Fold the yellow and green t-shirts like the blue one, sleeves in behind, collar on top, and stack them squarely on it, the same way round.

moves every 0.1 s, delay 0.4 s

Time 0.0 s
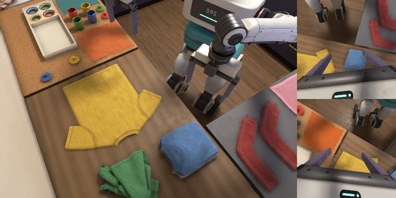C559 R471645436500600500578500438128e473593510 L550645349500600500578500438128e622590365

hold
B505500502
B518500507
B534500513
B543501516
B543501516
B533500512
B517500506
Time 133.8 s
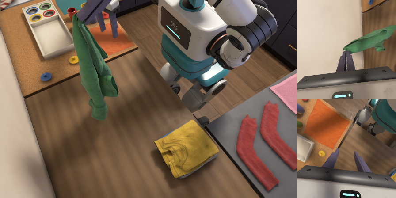C559 R455646428500600500582500442062e449598500 L458574355428553455545585528004e559573344

hold
hold
hold
hold
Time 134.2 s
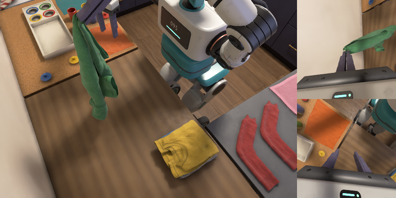C559 R455646428500600500582500442062e449598500 L458574355428553455545585528004e559573344

hold
hold
hold
hold
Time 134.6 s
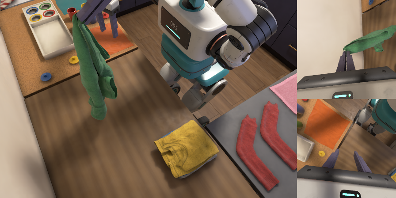C559 R455646428500600500582500442062e449598500 L458574355428553455545585528004e559573344

hold
hold
hold
hold
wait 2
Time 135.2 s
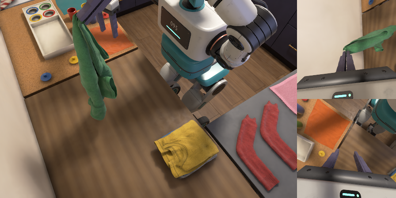C559 R455646428500600500582500442062e449598500 L458574355428553455545585528004e559573344

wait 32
R500498497498499501500 L500500499501498500500
R501496493495498501497 L501500497501496499500
R502494489491497502500 L501500495502493498500
R502493486489496503500 L502501493503491497500
R502492484488495503500 L502502493503490497500
R502492483488495504500 L501502493502490498500
R501493483488495504500 L501502493502490498500
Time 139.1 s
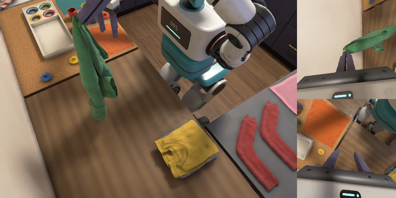C559 R455645425498600495583499444062e449598500 L458574354431555453545584531004e558573345

R501493483488495504497 L502502493502490498500
R501494483488495504500 L502502493502490499500
R502494484488496504500 L501503492501490499500
R502494484489496504500 L501503492501490499500
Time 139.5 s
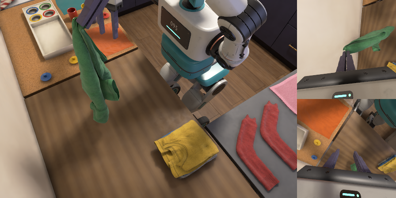C559 R456642418494597477587494451059e449600504 L458575351441559446543580541004e554571350

R501494483488496505500 L501503493501489499500
R501495482488496505500e501504508 L502504493501489499500
R501495483488496505497 L502504494500490499500
R501495483488496506500 L502504493500490499500
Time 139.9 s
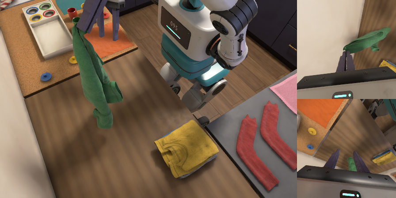C559 R457639411490591459590491458056e449602507 L459576347451562439538578550004e550570355

R501497482489496506500 L501505493500490500500
R500497482489497505500 L501506493499490500500
R500497482488497505500 L501507494499490500500
R500497482488497506500 L501507494499490500500
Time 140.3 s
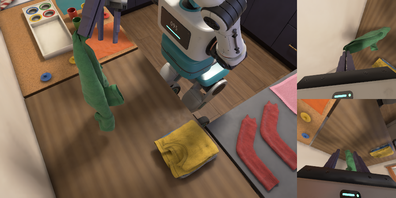C559 R457637403486581443594492466056e449604510 L460578344462564433531577556004e545571360

R500497481488497506500 L501507494499491500500e492501510
R500498480488498505500 L501508494499491500500e494501511
R499499481488498505497 L501508496500491500500e493502510
R499499480488498506497 L501510496500491500500e493502508
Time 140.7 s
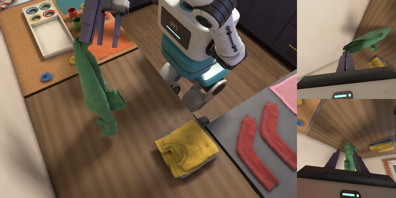C559 R457635395483569429596495471053e448608512 L460581341473563427522577560004e541572364

R498499479487499505500 L501511496499492501500e493503506
R498500478487499504500 L501513498500493501500e493504503
R497501478487500504500 L500514499501493500500
R497505479489500504500 L500516499501494500500
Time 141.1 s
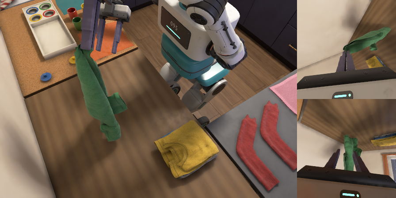C559 R457634386480553418597498475053e446611512 L461584339484563424514578561004e537573368

R497509482491500503500 L500518499501495500500
R496508486493500502500 L501515500501497500500
R497507491495500501500 L500512500501498500500e501499499
R498504496497500501500 L500506500e501498501
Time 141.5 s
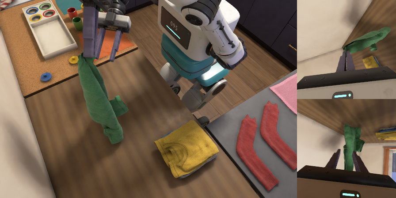C559 R456635377478535409597500476050e443617508 L461590338492563423506578563004e534575370

Le501500500
hold
L500500500
hold
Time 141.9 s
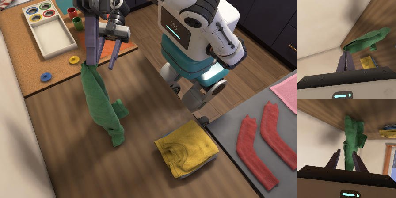C559 R455639371477526406597500477050e440625503 L461596338496564423503577564004e533576369

hold
hold
hold
hold
hold
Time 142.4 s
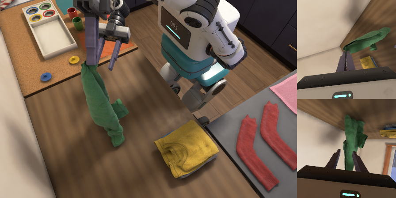C559 R455639371477526406597500477050e440626503 L461596338496564423504577564004e533576369

R499502497
R497503493500500500497
R496505489e498501490
R496507486e498499487
R495507484e497502486
R495506484
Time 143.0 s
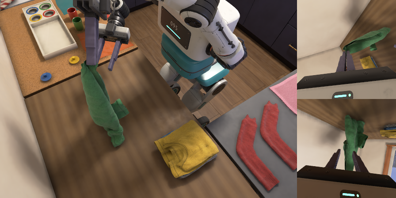C559 R455639370477526406597500477050e440626503 L461596338496564423504577564004e533576369

R495506484
R495506484
R495505484
R495505483
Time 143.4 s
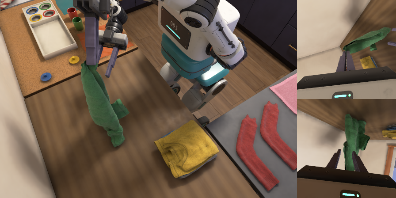C559 R452642364477526406597500477047e439626497 L461596338495564423504577564004e533576369

R496505483
R496505484
R497504486
R497503488
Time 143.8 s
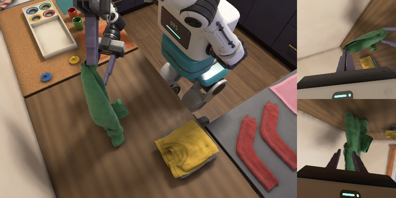C559 R450644357477526406597500477047e438628491 L461596338495564423504577564004e533575369

R498502491
R499501494
hold
hold
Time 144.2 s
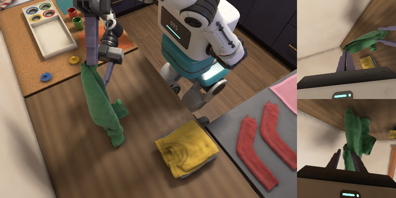C559 R449646350477526406597500477047e438630484 L461596338496564423504577564004e533575369

R500500500
hold
hold
hold
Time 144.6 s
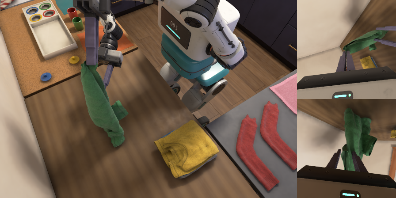C559 R448647348477526406597500477047e438631482 L461596338496564423504577564004e533575369

hold
hold
hold
R500500500500500500485
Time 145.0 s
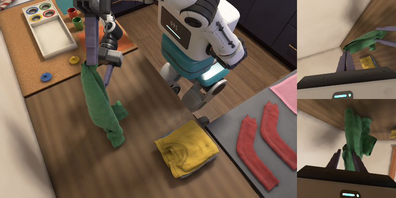C559 R448647348477526406597500477047e438631482 L461596338496564423504577564004e533575369

hold
R500500501
hold
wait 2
R500500500500500500490
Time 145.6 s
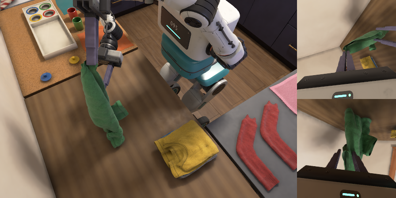C559 R448647348477526406597500477045e438631482 L461596338496564423504577564004e533575369

R500500500500500500490
R500499500500500500496
hold
R500500500
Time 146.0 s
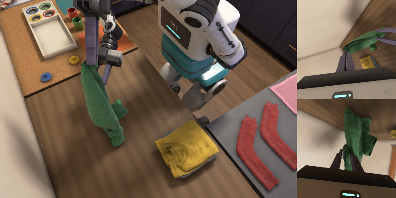C559 R448647348477526406597500477023e438631482 L461596338496564423504577564004e533575369

hold
hold
hold
R500500500500500500491
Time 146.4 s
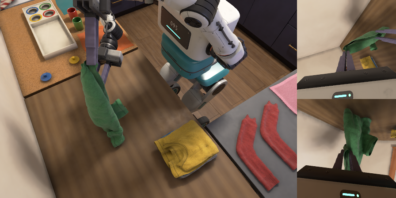C559 R448647348477526406597500477018e438631482 L461596338496564423504577564004e533575369

R500500501500500500491
R500500501500500500495
hold
hold
hold
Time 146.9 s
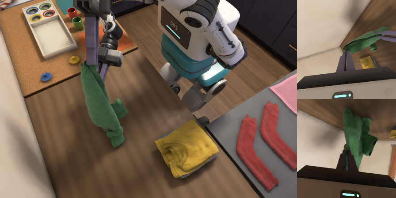C559 R448647348477526406597500477008e438631482 L461596338496564423504577564004e533575369

hold
hold
hold
hold
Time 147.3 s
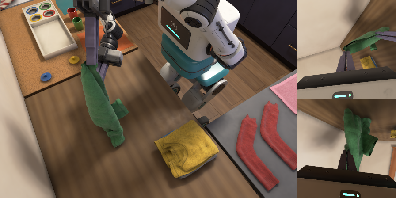C559 R448647348477526406597500477003e438631482 L461596338496564423504577564004e533575369

hold
R500499501
hold
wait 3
R500498505501500501500 L502500500500502500500
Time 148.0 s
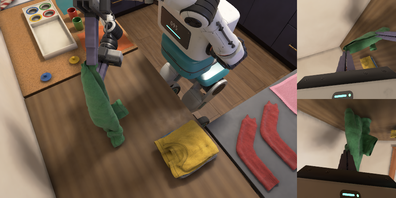C559 R448647348477526406597500477003e438631482 L461596338496564423504577564004e533575369

R499496510503500503500 L503499499501504500500
R498492516505500506500e502479514 L505498498502506500500
R497489521506500508500e504473518 L507499498502508500500
R497486523507500508500 L508498498501509500500
R498485522508500508500 L508498499501509500500
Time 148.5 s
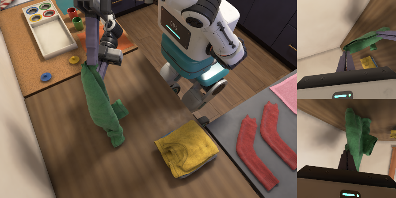C559 R448646350477527406597502477003e438630483 L462596338494564423505577564004e534575368

R499485521509500509500 L507498499502509500500
R499483519509500510500 L507497499502509499500
R499481517510500509500 L507496500502509499500
R499480516510500509500 L506497500501509499500
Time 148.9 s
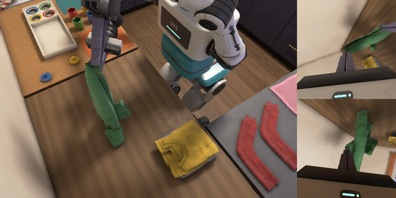C559 R447641359474532409596515477003e439620490 L464596337485566426513576564004e541572362

R500480515510499509500 L506497500501509499500
R501480515511499509500e514474506 L506496501502509499500
R501479514511499509500e515474503 L506495501502509499500
R501478512511500508500 L506495501501509500500
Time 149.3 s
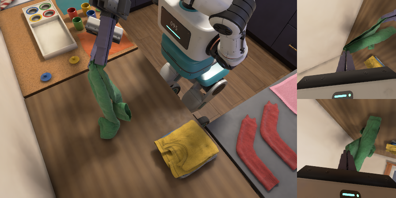C559 R446633367469541414593532481003e444608496 L468594337475568431523574564004e549571356

R501478511511500508500 L506496501501508500500
R502478510511499508500 L506496501501508499500
R503480507510499507500 L504495501501507499500
R502483505508499505500 L503496501501506499500
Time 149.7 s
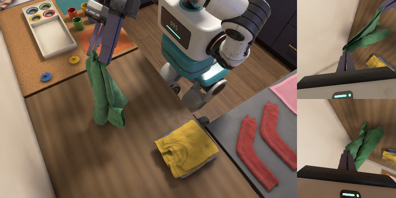C559 R447624374464549421588547489003e449597499 L470593337466569436532572561004e556570350

R501487504506499504500 L502497501501504500500
R501491502504500502500 L501498501500503500500
R500496501
R500499500500500501500
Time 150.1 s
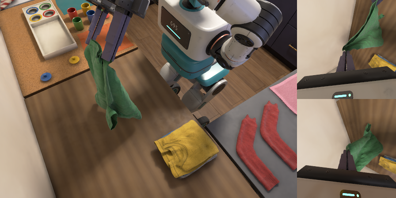C559 R448615377459557429582557498003e454589497 L472591338460570441540571558004e561571346

hold
L501500500
hold
hold
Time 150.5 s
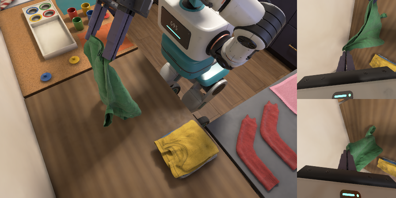C559 R448611378458560432581559501003e456586495 L473590338458571443542571557004e563572345

hold
hold
hold
hold
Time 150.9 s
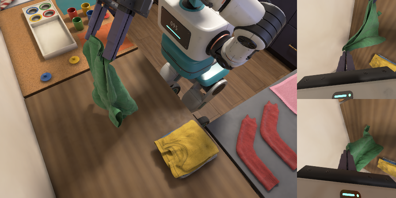C559 R448611378457559432580560501003e456586495 L473590338458571443542571557004e563572345

hold
hold
hold
hold
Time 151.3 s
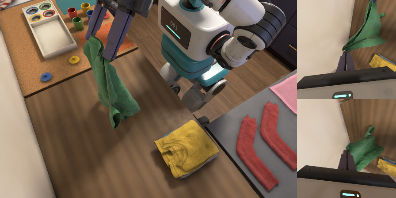C559 R448611378457559432580559501003e456586495 L473590338458571443542571557004e563572345

hold
hold
hold
hold
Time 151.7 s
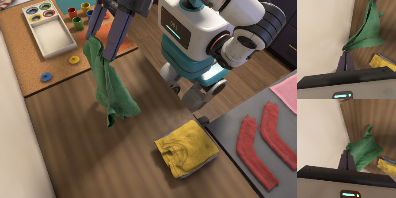C559 R448611378457559432580559501003e456586495 L473590338458571443542571557004e563572345

hold
hold
hold
hold
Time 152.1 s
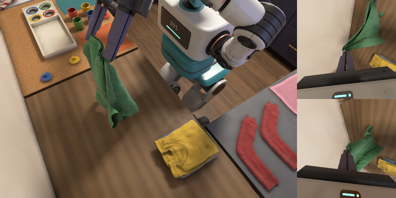C559 R448611378457559432580559501003e456586495 L473590338458571443542571557004e563572345

hold
hold
hold
hold
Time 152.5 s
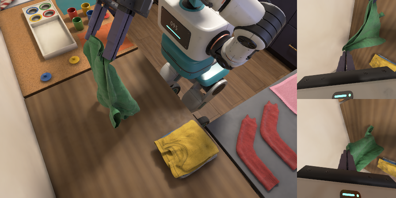C559 R448611378457559432580559501003e456586495 L473590338458571443542571557004e563572345

hold
hold
hold
hold
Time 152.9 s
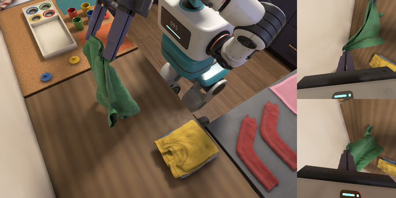C559 R448611378457559432580559501003e456586495 L473590338458571443542571557004e563572345

hold
hold
hold
hold
hold
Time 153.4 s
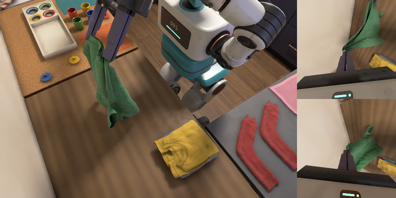C559 R448611378457559432580559501003e456586495 L473590338458571443542571557004e563572345

hold
hold
R500497502502500501500 L500500501500501500500
R499494505504500501500 L501500502501503499500
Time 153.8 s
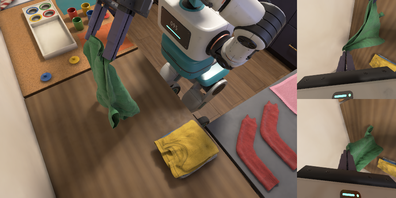C559 R448611378457559432580559501003e456586495 L473590338458571443542571557004e563572345

R499490507507500503500 L502499504502505498500
R500487509509499504500e510489495 L502498505502506498500
R500485510509499504500e511488495 L502498506501506498500
R499485510509499503500 L502498506501506498500
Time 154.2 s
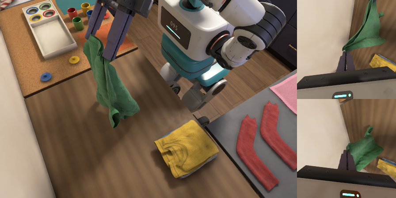C559 R448611379457560433580560502003e457586495 L473590338457571444543571556004e563572344

R499486510510499503500 L501499506502507498500
R499486510510499504500 L502499505502507498500
R500486510510499504500 L502498505502507498500
R499485510510499503500 L502498506502507498500
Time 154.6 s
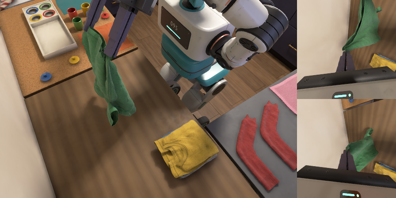C559 R448605383454566440577563511003e460582493 L474589341455573449550568554004e564572343

R498486510510499503500 L502498506501506499500
R499486510509499504500 L502498505501506499500
R500485510509499504500 L502498505501507499500
R499486510510499503500 L502499506502507499500
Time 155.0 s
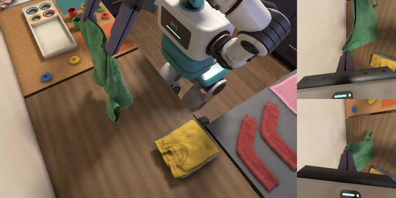C559 R448598388452572450573564523003e464578490 L475589343452576456557565550004e565573341

R499488508509499502500 L501499505501506499500
R499489507507499502500 L501499504501505499500
R499492506505499502500e509494495 L501500503501504499500
R499495503503500501500 L501500502e504499500
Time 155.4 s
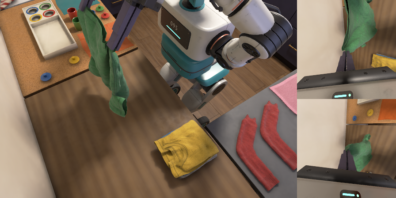C559 R447592392449576460570564533003e468575486 L476588345449578463563563545004e566574340

R500498502502500501500 L500500501500501500500e503498501
Le501500501
R500500500500500500500 L500500500
hold
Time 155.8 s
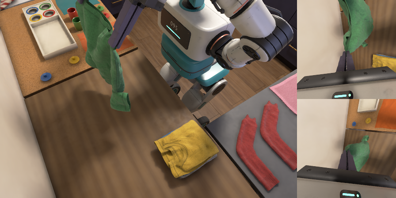C559 R447588395448579467567562541003e472572482 L476588347448579468567561542004e567575339

hold
hold
hold
hold
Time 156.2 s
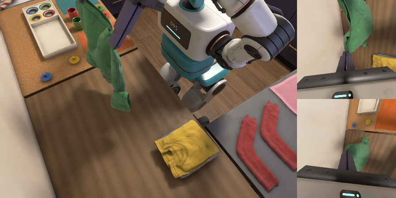C559 R447588395447579468567561541003e473572481 L476588347448579468567561541004e567575339

hold
hold
hold
hold
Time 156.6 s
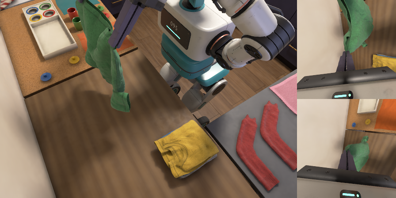C559 R447588395447579468567561541003e473572481 L476588347448579468567562541004e567575339

hold
hold
hold
hold
hold
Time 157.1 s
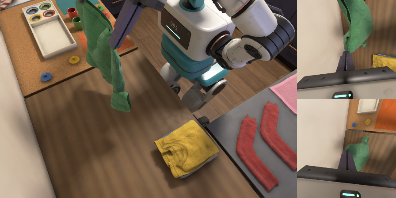C559 R447588395448579468567561541003e473572481 L476588347448579468567562541004e567575339

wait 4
Re498497502 L500501500e501497497
R499501500e496494504 Le502495496
Re495492504 Le503493495
R500501500e495491504 Le503492494
Re494489505 Le503490493
Re494488505 Le503489493
Re493487506 Le503488492
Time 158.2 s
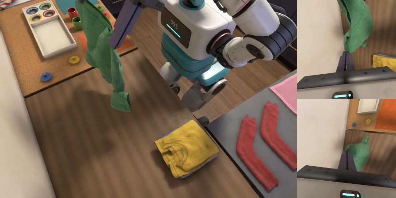C559 R446588395447579468567562541003e472570482 L476588347447579468567562541004e568573338

Re493486505 Le503487492
Re493485505 Le503486492
Re493485505 Le503486492
Re494484504 Le503486493
